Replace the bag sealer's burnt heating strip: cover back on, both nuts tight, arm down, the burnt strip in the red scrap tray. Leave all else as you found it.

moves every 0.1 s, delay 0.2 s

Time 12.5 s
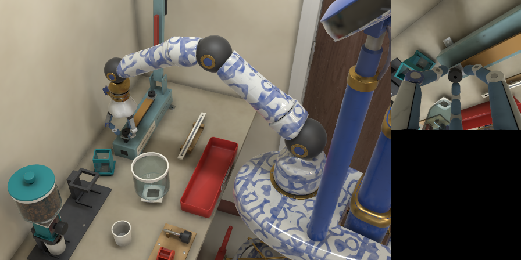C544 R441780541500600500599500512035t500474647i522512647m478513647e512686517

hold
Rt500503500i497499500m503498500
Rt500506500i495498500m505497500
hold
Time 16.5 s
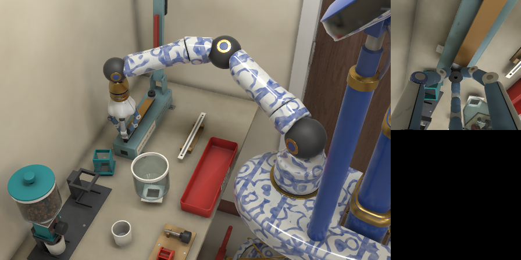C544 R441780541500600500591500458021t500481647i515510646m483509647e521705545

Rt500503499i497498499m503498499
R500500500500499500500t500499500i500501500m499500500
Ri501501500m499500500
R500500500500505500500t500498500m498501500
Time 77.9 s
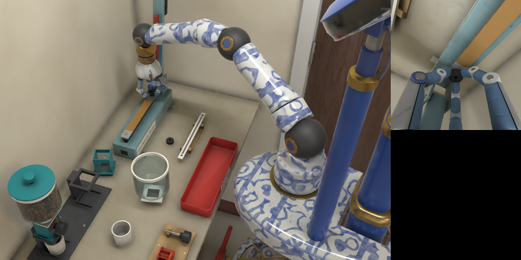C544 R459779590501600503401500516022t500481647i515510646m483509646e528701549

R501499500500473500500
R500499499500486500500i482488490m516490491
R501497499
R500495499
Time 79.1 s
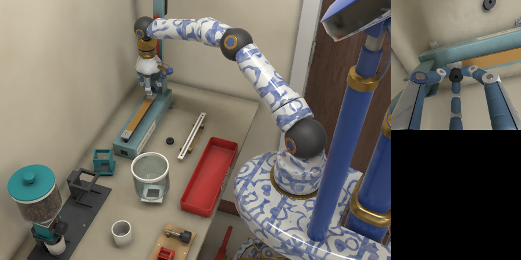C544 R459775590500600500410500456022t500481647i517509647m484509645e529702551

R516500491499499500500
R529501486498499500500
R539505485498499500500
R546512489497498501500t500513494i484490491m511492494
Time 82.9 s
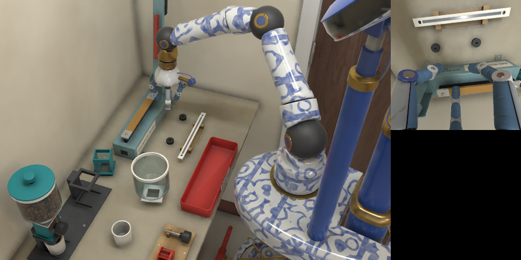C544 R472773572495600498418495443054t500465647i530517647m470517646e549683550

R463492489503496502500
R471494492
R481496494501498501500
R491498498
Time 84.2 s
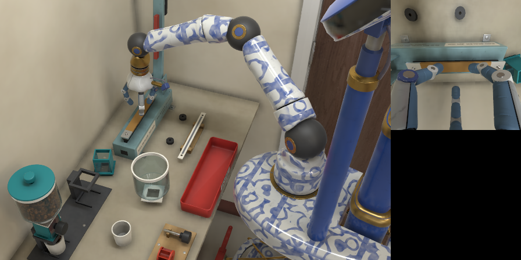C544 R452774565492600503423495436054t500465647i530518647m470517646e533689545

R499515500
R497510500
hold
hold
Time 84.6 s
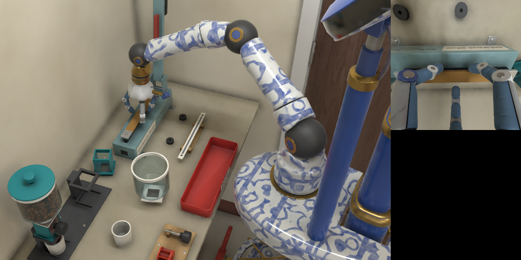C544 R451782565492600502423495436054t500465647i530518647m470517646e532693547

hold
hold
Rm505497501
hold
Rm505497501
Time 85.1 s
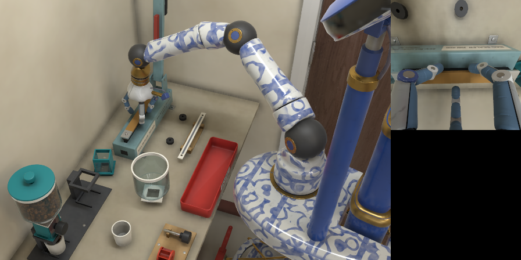C544 R451783565492600503423495436054t500465647i530518647m470517646e531694547

Rm505497501
Rm505497501
Rm505497501
Rm505497501
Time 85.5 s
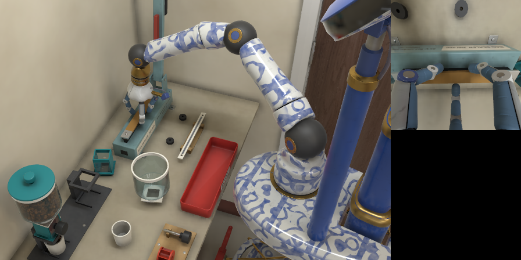C544 R451783565492600503423495436049t500465647i530518647m476514648e531694547

Rm505497501
hold
Rm505498501
hold
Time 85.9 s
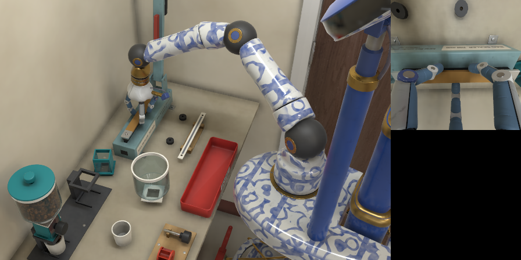C544 R451783565492600503423495436047t500465647i530517647m479512650e531694547

Rm506497500
Rm507496499
R499500501
R498498501
R498496501
R499495501
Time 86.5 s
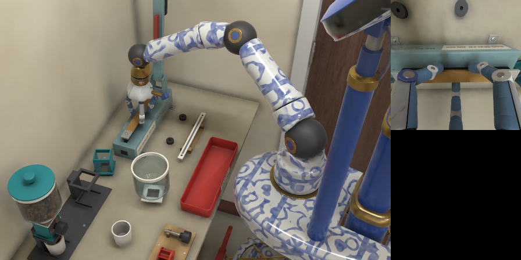C544 R451783565492600503423495436046t500465647i531517647m480512652e531694547

R500496500
hold
hold
hold
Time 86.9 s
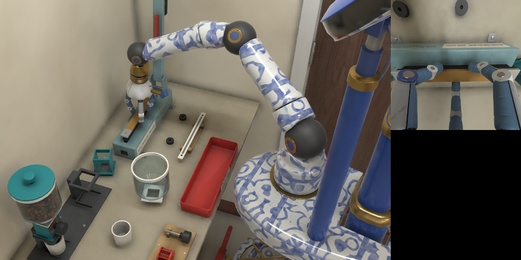C544 R450781566492600503423495436046t500465647i531517647m481511652e531694547

R500498500
R500496500
R500495500
R500494500
R500493500
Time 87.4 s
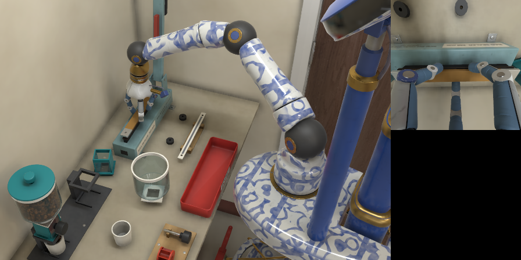C544 R450781566492600503423495436046t500465647i531517647m481511652e531693547

R501492499500499500500
R505491498
R511490496
R522491493501500501500
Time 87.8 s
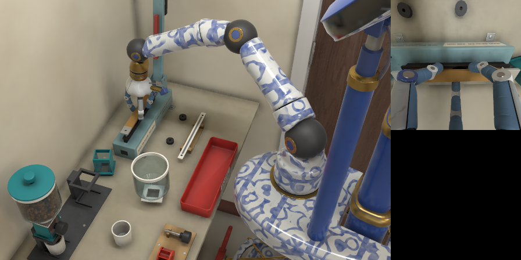C544 R451778566492600503423495436046t500465647i531517647m481511652e532692546

R534495491501501502500
R541502495500501502500
R543507501500500502500e536483503
R541511507
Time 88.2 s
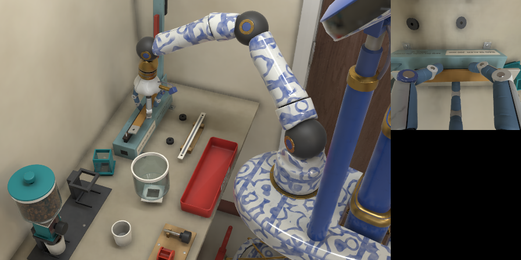C544 R460775563490599504423495436046t500465647i531517647m481511652e540683545

R537513511500501501500
R528511510500501501500
R519507507
R509504503500500500500
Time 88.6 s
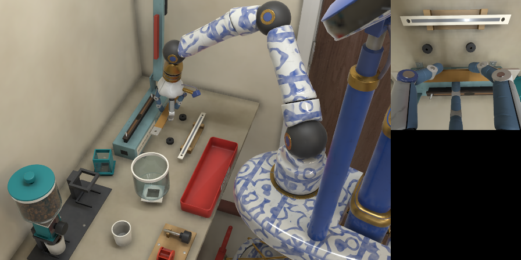C544 R477779565487599505423493436046t500465647i531517647m481511652e554678546

R503501501
hold
hold
R499506500
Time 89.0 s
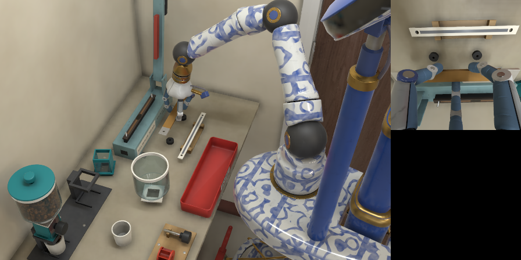C544 R482781567486599505423492436046t500465647i531517647m481511652e558677547

R499514500
R500523500
R501528499
R501529499500499501500
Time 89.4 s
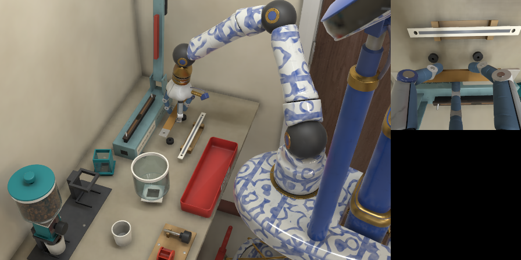C544 R482784567487599505423493436046t500465647i531517647m481511652e557678548

R500526500
R500520500
R500512500
R501506500
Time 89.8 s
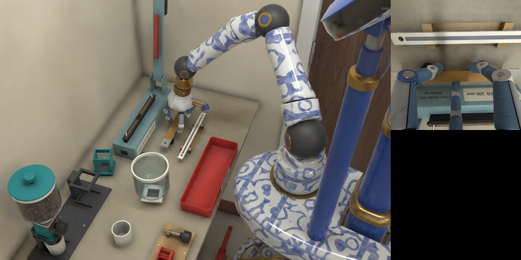C544 R482797567486599504424492436046t500465647i531517647m481511652e553684551

hold
hold
hold
Rm504497499
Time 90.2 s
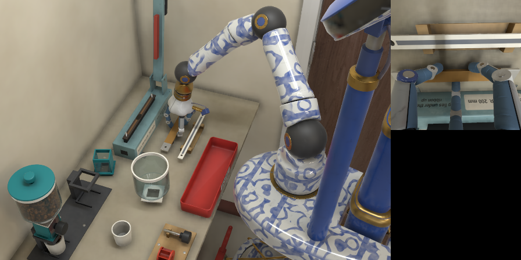C544 R482800567486599504424492436046t500465647i531517647m481511652e551685552

Ri499500500m502499500
Rt500499500i501500500m499500500
Rt500498500i501501500m499501499
Rt500497500i502502500m499501499
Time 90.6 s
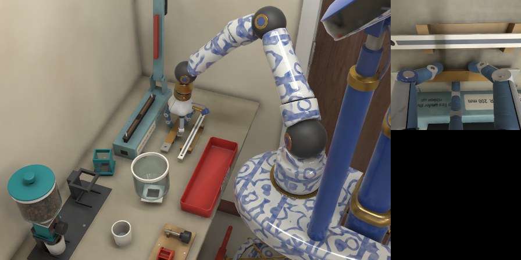C544 R482800567486599504424492436046t500465647i531517647m480511652e551685552

Rt500497500i503502500m498501499
Rt500495500i505503500m496502499
Rt500495500i505503500m495503497
Rt500498500i502502500m494504496
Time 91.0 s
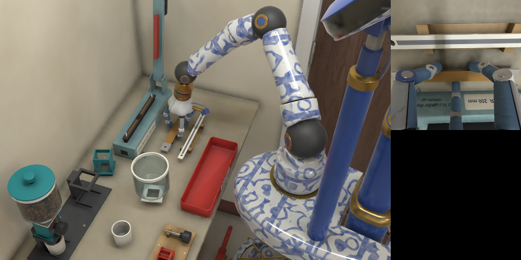C544 R482800567486599504424492436051t500462647i533518647m479512651e551685552

Rt500501500i499501500m491505497
Rt500503500i497500500m491505498
Rt500504500i496499500m494503499
Ri497498500
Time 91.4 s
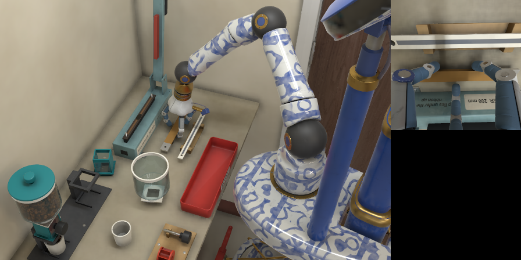C544 R482800567486599504424492436060t500458647i537520647m473516648e551685552

hold
hold
R501492499t500502500i498499500m502499500
R501483498t500505500i495498500m505497500
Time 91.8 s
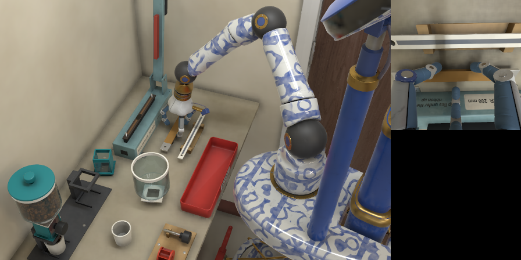C544 R482800567486599504424492436060t500462647i533519647m467519647e551685552

R498472497500500499500t500505500i495498500e509489494
R492464497t500505500i495498500m505497500
R483458496499499498500t500505500i496497500m505497500
R474457496499499498500t500502499i498498499m502499499
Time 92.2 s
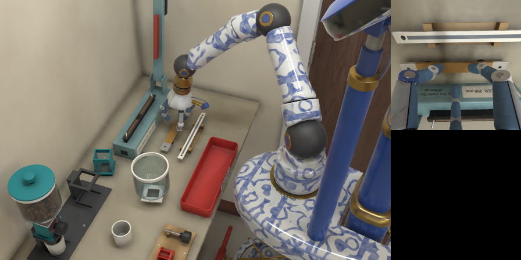C544 R482791566486599505424493436051t500467647i529517647m472516647e554682550

R464465497499500498500t500508498i491494497m509495497
R456474499499500498500t500502499i498499499m503498499
R454483501499499498500t500508498i491495497m510494497
R458489502500499498500t500498502i502502502m497502502
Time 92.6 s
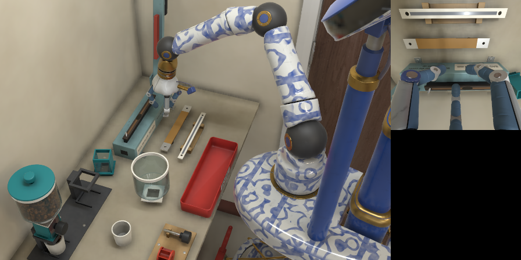C544 R469774565489599504424494436038t500473645i523513645m477513645e550679546

R468494502
R478496501t500496502
R490498500500500500500
R497499500i501500500
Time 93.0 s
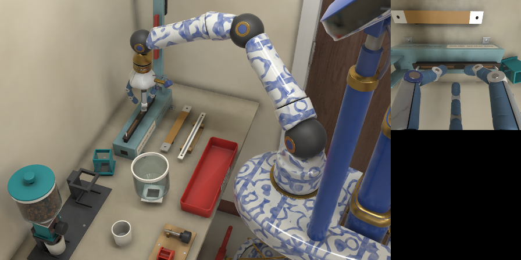C544 R453770565492600503424496435038t500473647i523514646m477513646e535687545

hold
hold
R501506500
R501513500
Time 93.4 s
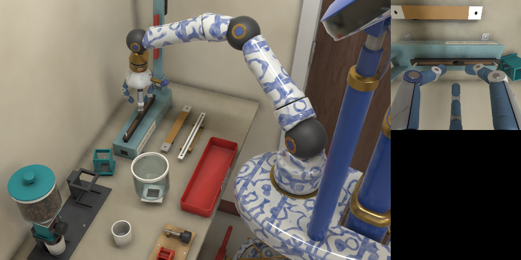C544 R451769565492600502424496435040t500472647i524514647m476514647e533688545

R500521500500501500500
R500525500e498511506
R501524499e498511506
R500519500e498508504
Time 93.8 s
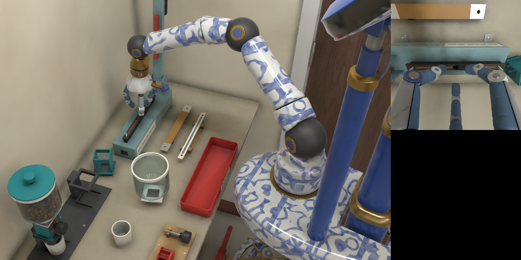C544 R451776565492600503424496436040t500472647i524514647m476514647e532690546

R499514500e497506502
R498509501e497505501
R498504501e498503500
Re499501500
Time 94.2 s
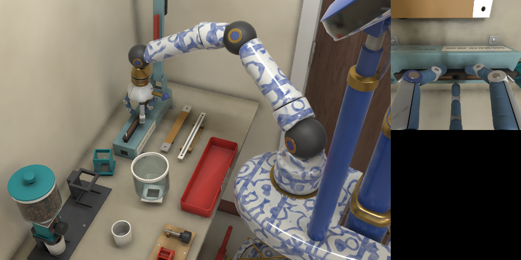C544 R451784565492600502424495436040t500472647i524514647m476514647e531694548

hold
hold
Rm505497501
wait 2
Rm505497501
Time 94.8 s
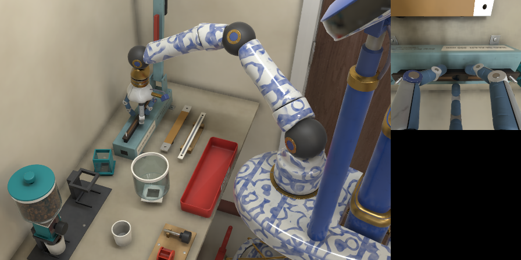C544 R451785566492600503424495436040t500472647i524514647m476514647e530695548

Rm505497501
hold
Rm506497500
Rm507496499
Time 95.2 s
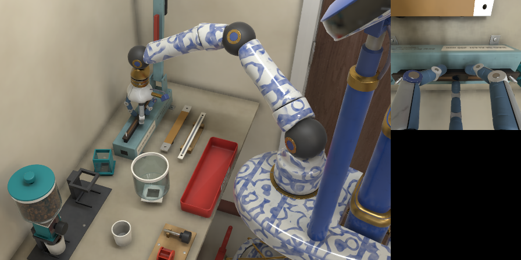C544 R451785566492600503424495436036t500472647i524514647m482510649e530695548

Rm507496498
Rm508495497
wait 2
R500499500
R498498501
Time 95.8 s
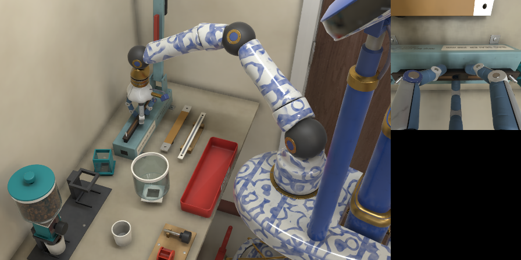C544 R451785566492600503424495436033t500471647i525514647m486508649e530695548

R498496501
R500494500
hold
hold
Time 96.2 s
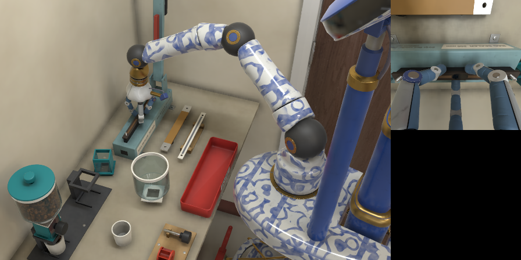C544 R450784566492600502424495436033t500471647i526513647m487508649e530695547

hold
R499498500
R499495500
R499494501
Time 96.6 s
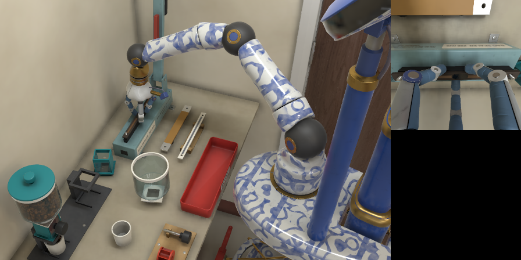C544 R450783566492600503424495436033t500471647i526513647m487508649e530695547

R500494501
R500493500
R500492500
R500492500
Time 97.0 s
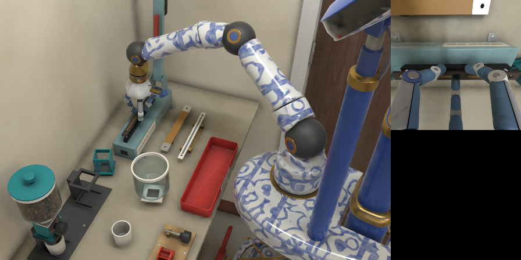C544 R450781566492600502424495436033t500470647i526513647m487507649e530694547

R501492500
R504490497
R509487492500500499500
R518486483500500498500
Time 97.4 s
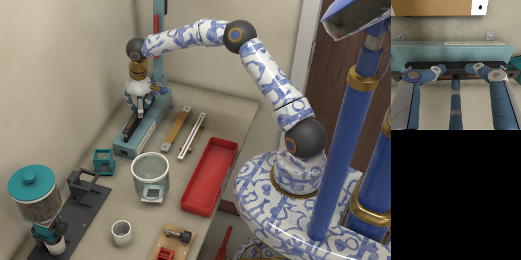C544 R450777566492600503424495436033t500470647i526513647m487507649e531692546

R527487475499500497500e520476494
R533487471498500496500e524475493
R535486470498500496500
R536486469498500496500
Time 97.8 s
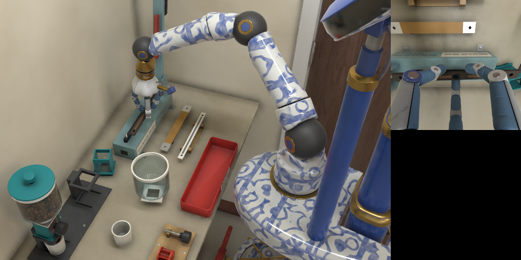C544 R459772558495600502423498436033t500470647i526513647m487507649e537684544

R536486469498500496500
R536486470498499495500
R536487469498499495500
R536490468497500496500e523480481
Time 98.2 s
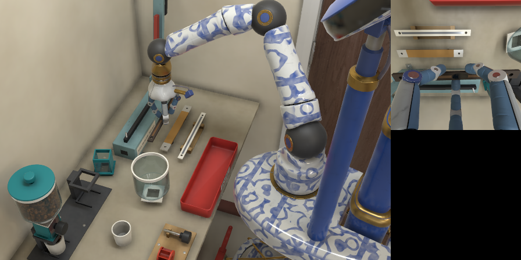C544 R475766545500600501424500435033t500470647i526513647m487507649e548672538

R536495469497500496500e521483481
R536504470498500495500e516486482
R535513469498500495500
R534517470498500496500
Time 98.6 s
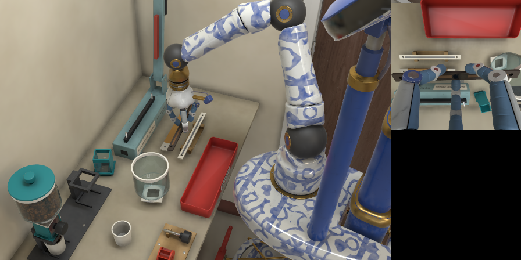C544 R491763531506600499424503435033t500470647i526513647m487507649e558662528

R534518471498499496500
R533518472498499496500
R529517474498500497500
R523513480498500497500
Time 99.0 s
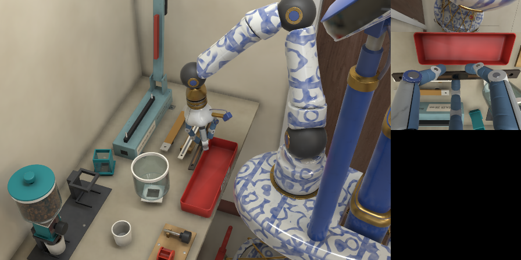C544 R507771518511599497425507434033t500470647i526513647m487507649e562657521

R516508487
R508504494
hold
hold
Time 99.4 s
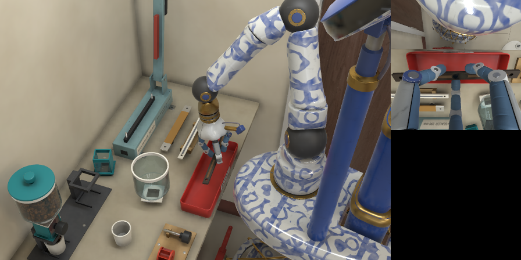C544 R516776511515599495425508434033t500470647i526513647m487507649e563656517

hold
R499506499
R499513499
R498520499
